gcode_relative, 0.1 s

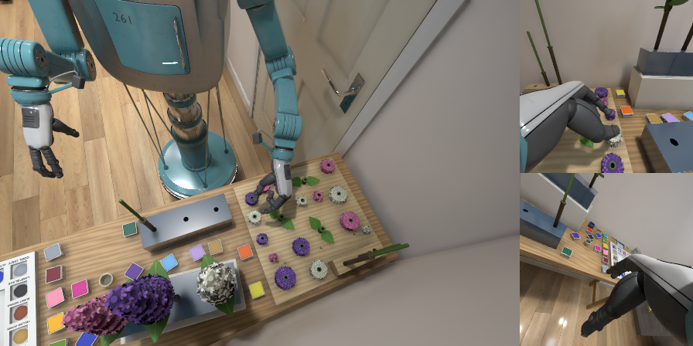R 416 -162 172, 0 0 -100, 100 0 0, 96, tips 15 -12 123, 21 106 124, 4 106 125. L 478 341 100, 43 -52 -74, -79 -62 -3, 14, tips 15 -26 125, 15 -67 126, 6 -44 75. Base. Camera 713 289 761, -45 6 -89, -6 99 10

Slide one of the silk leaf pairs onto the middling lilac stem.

T2 G91 G1 X-6.9 Y20.8 Z-5.6 A-0.5 B-0.1 C3.3 S14.1
